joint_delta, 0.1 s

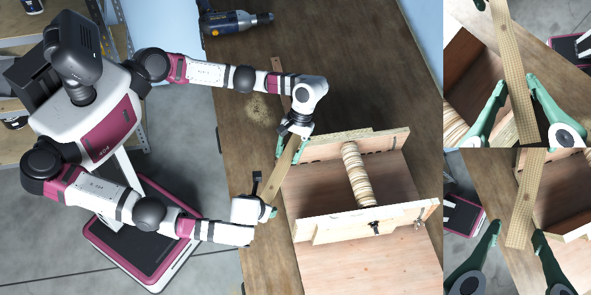R joints 77 -3 29 -141 94 -73, 538 104 183, -7 45 -89, 99 16 0, 58. L joints 44 46 63 -109 109 104, 510 286 185, 8 -48 -87, -99 -16 0, 34. Torso joints 716. Camera 814 -344 1407, -34 38 -86, 80 60 -5

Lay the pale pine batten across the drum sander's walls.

R499505517503515506500 L500503489515497495490
